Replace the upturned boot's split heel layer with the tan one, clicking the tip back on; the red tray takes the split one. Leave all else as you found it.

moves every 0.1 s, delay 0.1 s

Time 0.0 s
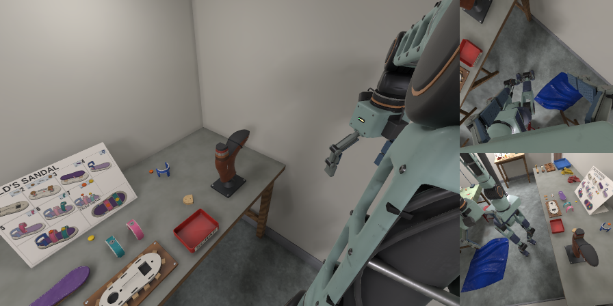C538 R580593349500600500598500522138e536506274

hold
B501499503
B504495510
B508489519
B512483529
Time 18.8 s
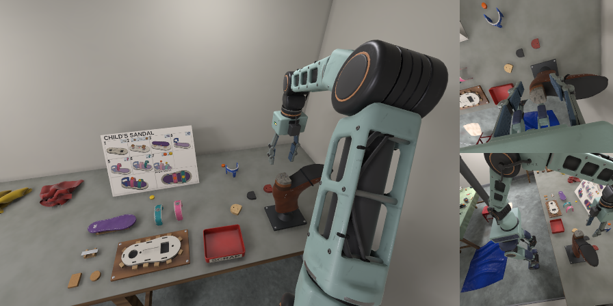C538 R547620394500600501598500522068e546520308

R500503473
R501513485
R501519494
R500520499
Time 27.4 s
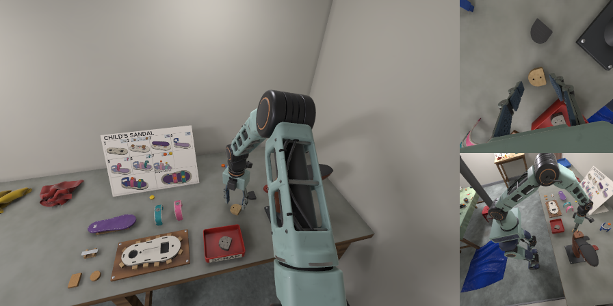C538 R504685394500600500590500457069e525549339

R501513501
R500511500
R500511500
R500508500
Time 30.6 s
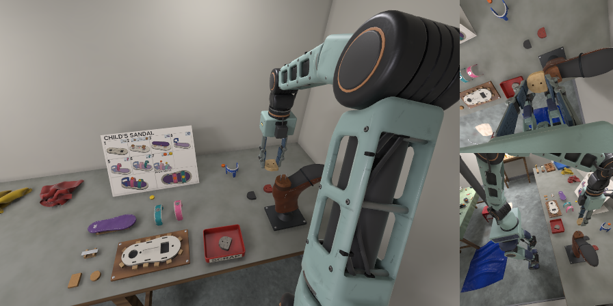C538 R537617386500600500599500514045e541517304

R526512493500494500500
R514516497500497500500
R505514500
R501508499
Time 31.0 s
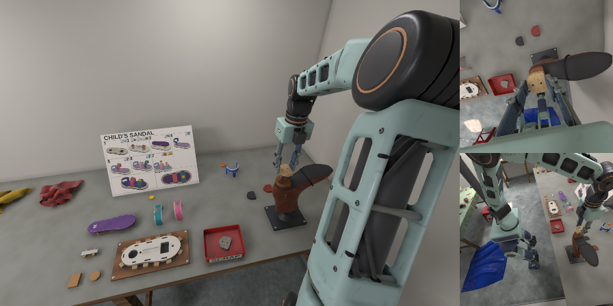C538 R547622384499600500598501522045e546517302

hold
R500500500
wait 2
R500501501
R500502501
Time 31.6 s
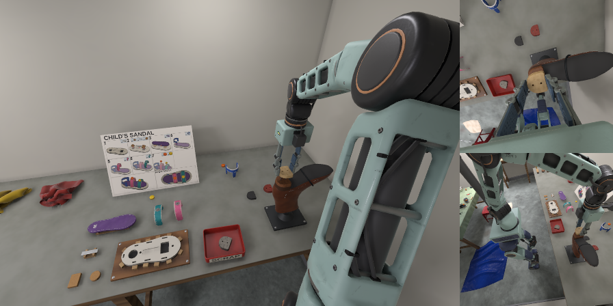C538 R547623383500600500598500522045e546517303

R500504501
R500505500
R500506500
R500506500
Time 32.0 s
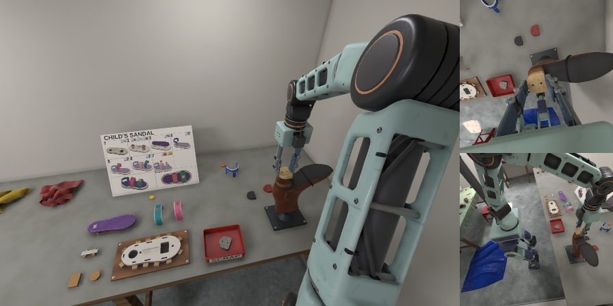C538 R547625384500600500598500522045e546518304

R500505500
R500505500
R500505500
R500506500
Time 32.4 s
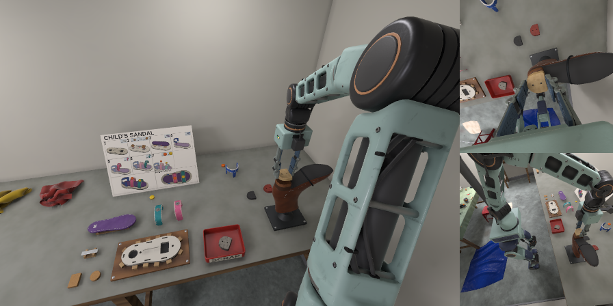C538 R547627384500600500598500522045e547518304

R500506500
R500506500
R500505500
R500505500
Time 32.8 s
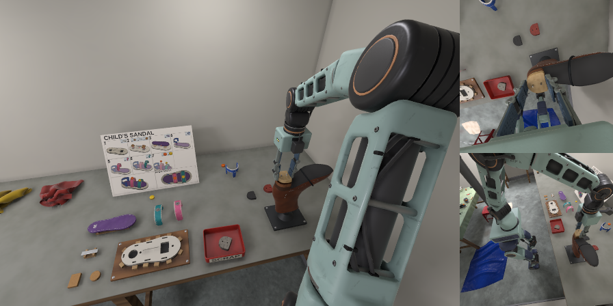C538 R547630384500600500598500522045e547519305

R500505500
hold
hold
R500500500500500500523
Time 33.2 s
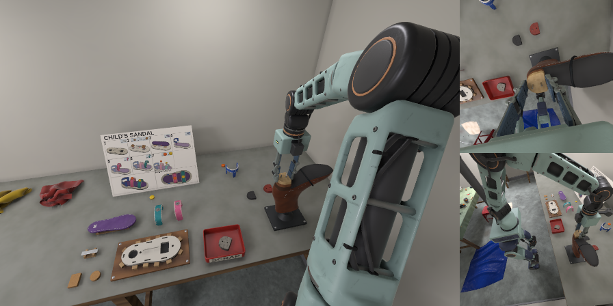C538 R547632384500600500598500522045e547520306

hold
hold
hold
hold
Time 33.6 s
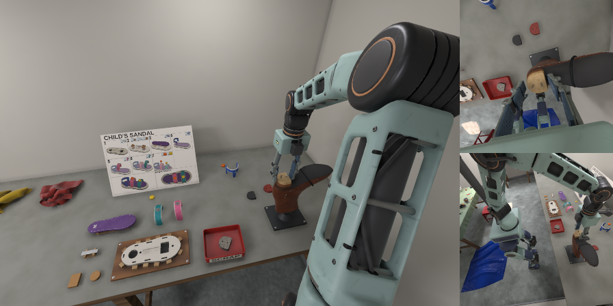C538 R547632384500600500598500522064e547520306

hold
hold
R500497500
R500492500
R500485500
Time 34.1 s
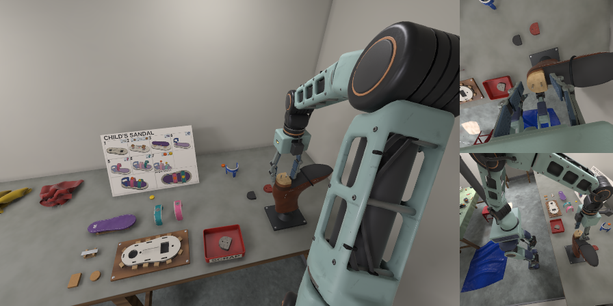C538 R547631384500600500598500522068e547519306

R499480500
R499477502
R500476506
R500484517
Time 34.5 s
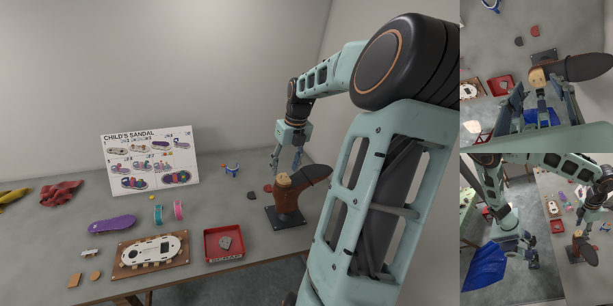C538 R547622385500600500598500522068e546517303

R499496530
R499512537
R500525539
R500534538
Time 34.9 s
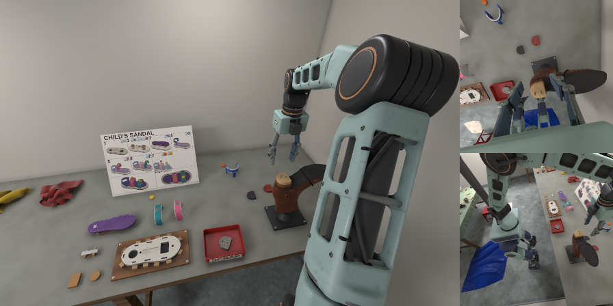C538 R546622398500600500598500522068e547523312

R499538535
R499541531e505534531
R500542528
R500545525
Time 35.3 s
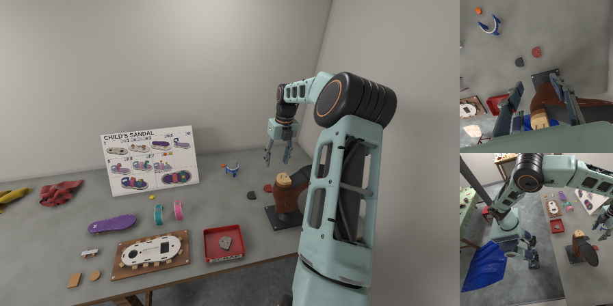C538 R546639412500600499598501522068e549538328

R500547523
R500548520
R500549517
R500549513
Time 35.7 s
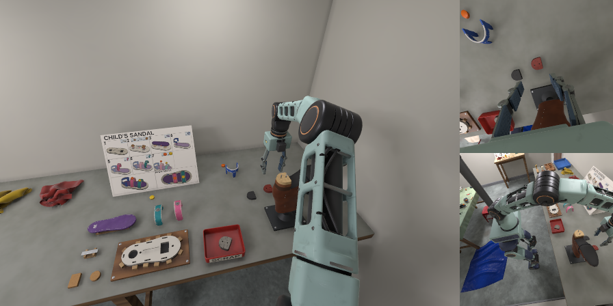C538 R546660422500600499598500522068e548555339

R499549511
R500542507
R501533503
R500519501
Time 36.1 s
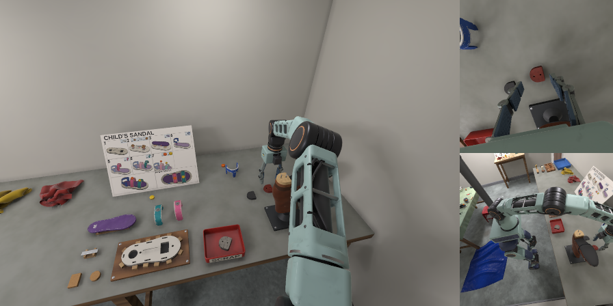C538 R546680425500600499598500522068e547571346

R500508501
R500501500
hold
hold
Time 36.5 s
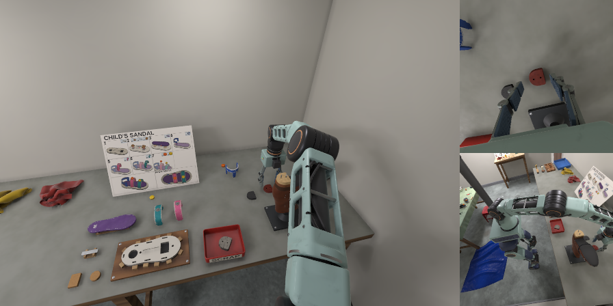C538 R546683426500600500598500522068e547574347

R500505500
R500513500
R500516500
R500513500
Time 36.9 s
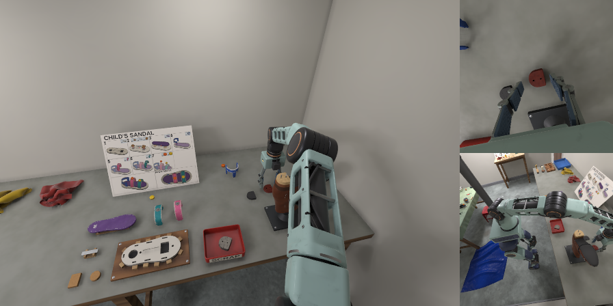C538 R546687425500600500598500522068e547576347

R500510500
R501510501
R501508500
hold
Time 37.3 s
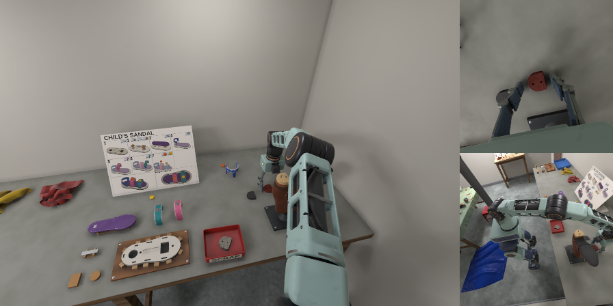C538 R546691426500600500598500522068e547579348

hold
hold
R500500501500500500460
R500500500500500500460
R500500500500499500460
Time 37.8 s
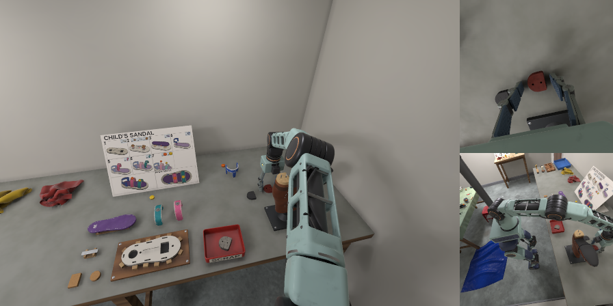C538 R546692426500600500598500522066e547580348

R500500500500500500460
R500500500500500500460
R500500500500500500490
R500500500500500500490
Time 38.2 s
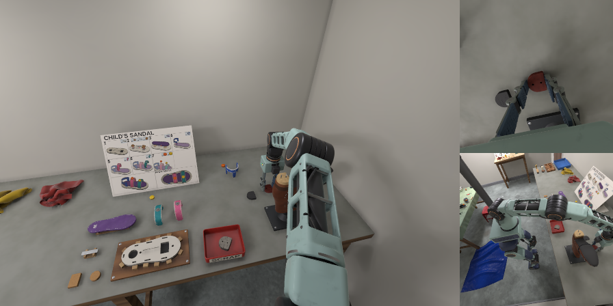C538 R546692426500600500597500523042e547580348

R500496500500500500490
R500490500
R500479499
R500469499
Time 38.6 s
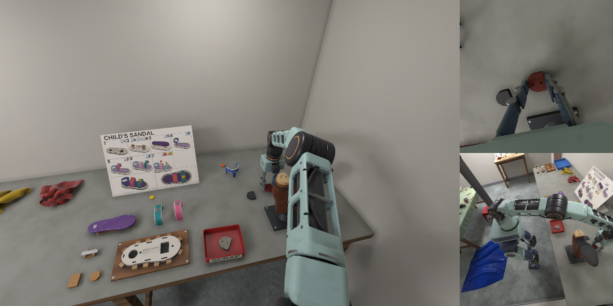C538 R546690426500600500597500522042e547578348

R500458497e504473493
R499451495e505468489
R500446492
R500447490
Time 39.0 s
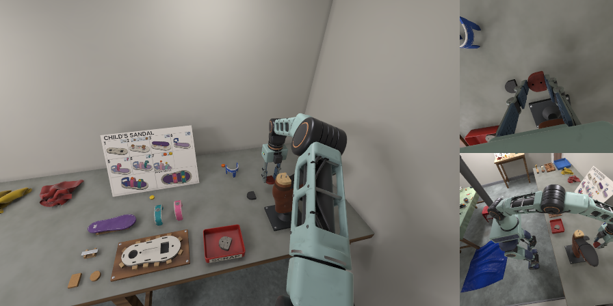C538 R546672424500600501597500522042e548565344

R500448487
R500449484
R500449480
R500451477
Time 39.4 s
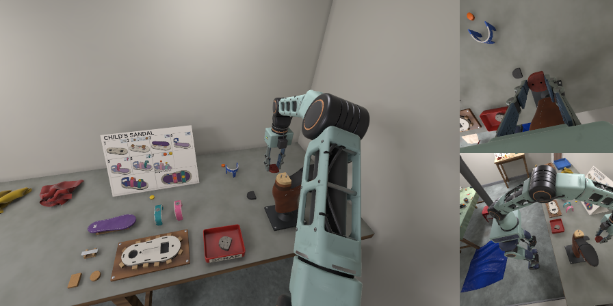C538 R546649419500600501597500522042e548549335

R500454474
R501456470
R500459465
R501464461
